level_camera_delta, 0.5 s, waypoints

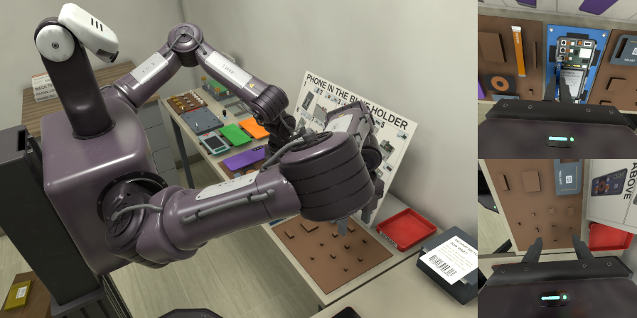R 203 635 574, 0 100 -1, 89 0 46, 61. L 54 675 788, 0 100 0, 46 1 -89, 7. Base. Camera 723, -7 58 81, 99 11 0

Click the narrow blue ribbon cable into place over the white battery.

R500500500 L495504475500500500497 B500500500
